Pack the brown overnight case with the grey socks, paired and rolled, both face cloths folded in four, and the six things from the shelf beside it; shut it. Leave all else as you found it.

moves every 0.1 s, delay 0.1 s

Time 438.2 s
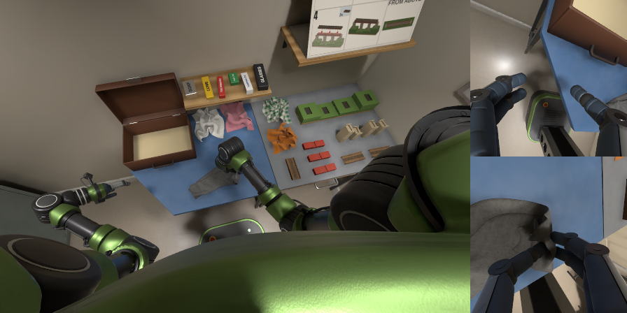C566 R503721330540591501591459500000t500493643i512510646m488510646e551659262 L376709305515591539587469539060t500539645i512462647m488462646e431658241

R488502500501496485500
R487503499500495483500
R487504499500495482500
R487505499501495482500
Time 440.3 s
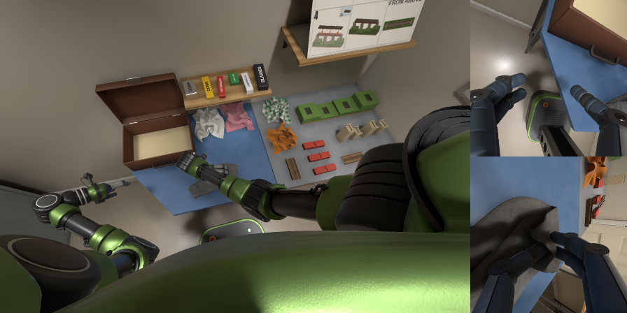C566 R489730331580558513558419510001t500493644i512510646m488510646e522652281 L377709305515591539587469539060t500539645i512462647m488462646e432658241

R500500499498500513500t500488501i500508500m500508500
R499500499497500514500t500494501i500505501m500504501
R499500499497500516500t500494500i500506500m500506500
R498500499497500518500t500496500i500505500
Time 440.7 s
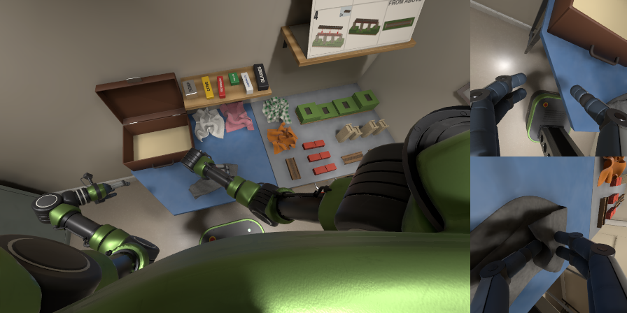C566 R488730331570570512569429512018t500482645i512516647m488517647e528654278 L377709305515591539587469539060t500539645i512462647m488462646e432658241

R499500499497500519500t500495500i500506500m500505500
R499499499497500519500i500504500m500504500
R499499499497500520500t500495500i500505500m500505500
R498499499497500520500m500504500
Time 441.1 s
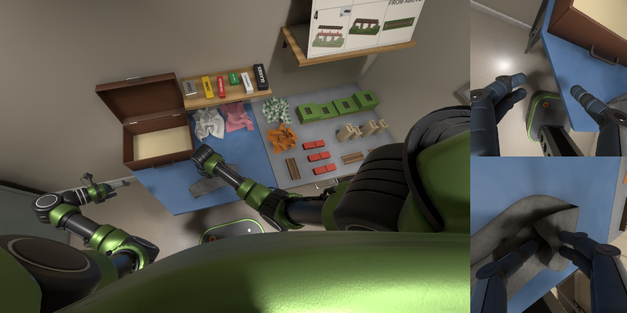C566 R487730330553584509583446514028t500477646i512522647m488522646e536657274 L377709305515591539587469539060t500539645i512462647m488462646e432658241

R498499499497500520500t500495500i500505500m500505500
R499498499497501520500m500504500
R499497499497501520500t500495500i500505500m500505500
R500496500497502519500m500504500
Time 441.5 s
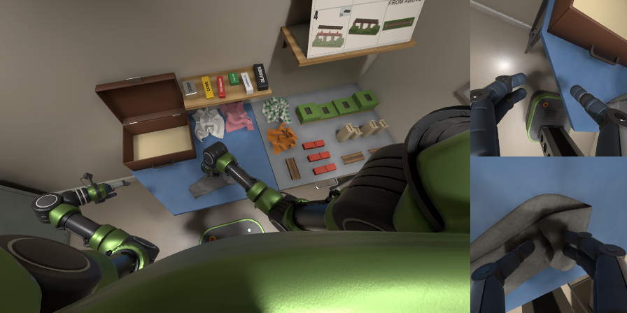C566 R485730330532595505593468516038t500472646i512527647m488527646e543658270 L377709305515591539587469539060t500539645i512462647m488462646e431658241

R500493500498503517500t500495500i500505500m500505500
R500490501498504515500
R500486501499504514500t500495500i500505500m500505500
R501485502499505513500
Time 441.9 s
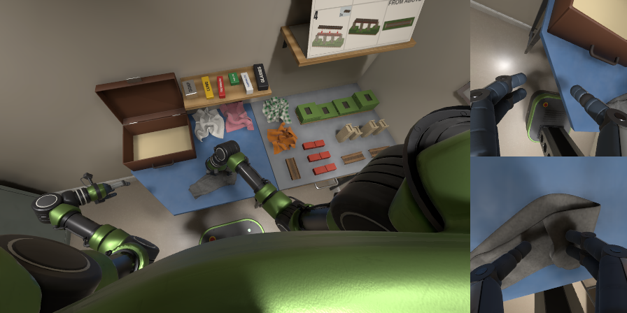C566 R484728330512599501598488513048t500467646i512532647m488532646e549659266 L376709305515591539587469539060t500539645i512462647m488462646e431658241

R503486501499505514500t500495500i500505500m500505500
R505489500499505515500
R509491500499505516500t500496500i500504500m500504500
R513492500500505516500t500496500i500504500m500504500
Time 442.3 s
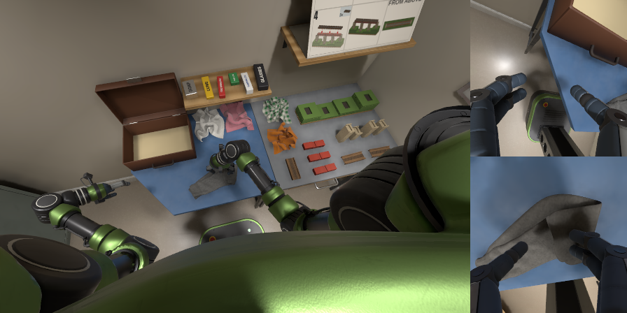C566 R485724331495600500600505507057t500462646i512536647m488536646e552659261 L377709305515591539587469539060t500539645i512462647m488462646e431658241

R518493501500505516500i500504500m500504500
R522495500500505516500t500497500i500504500m500504500
R525496500500505515500t500497500i500503500m500503500
R526497500500505514500t500497500i500503500m500503500
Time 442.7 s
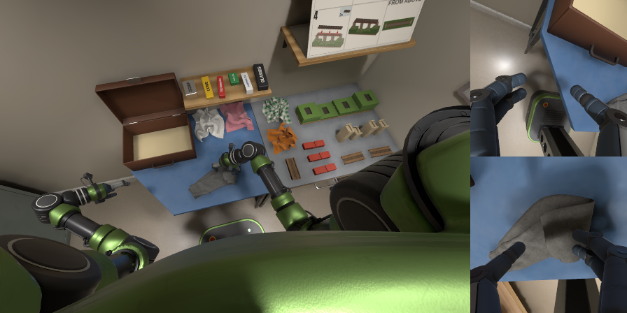C566 R490721331476597500597524501065t500458646i512540647m488540646e555659254 L376709305515591539587469539060t500539645i512462647m488462646e431658241

R523498500500504512500
R519499500500503509500
R512500500
hold
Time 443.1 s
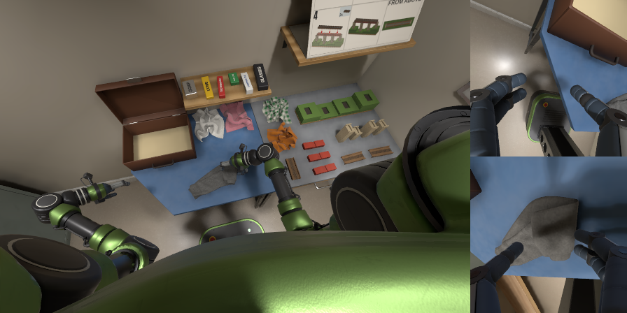C566 R497721332463593501593537497069t500456646i512543647m488543646e556658249 L376709305515591539587469539060t500539645i512462647m488462646e431658241

hold
hold
R503503499500500504500t500501500i500499500m500499500
R505507498500500509500
R506510498500500511500t500504500i500497500m500497500
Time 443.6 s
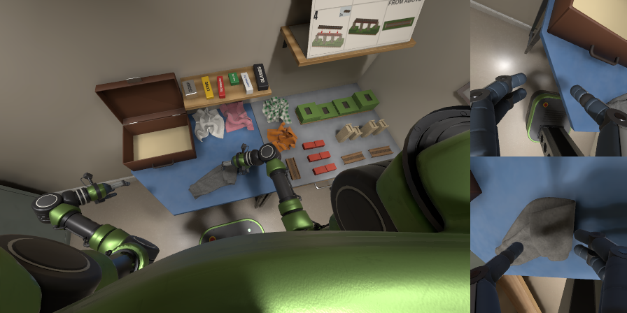C566 R498721332462592501592538497069t500456646i512543647m488543646e555658248 L376709305515591539587469539060t500539645i512462647m488462646e431658241

R505512499500500511500t500501500i500499500m500499500
R502512499500500508500t500504500i500497500m500497500
R499513500t500499500i500500499m500500501
R496514500i500501500m500501500
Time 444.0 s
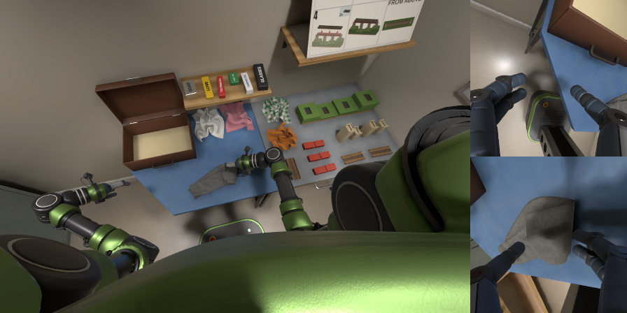C566 R499725331451587501587549497065t500459646i512541647m488541646e554658249 L376709305515591539587469539060t500539645i512462647m488462646e431658241

R494514500i500501500m500501500
R496511499
hold
hold
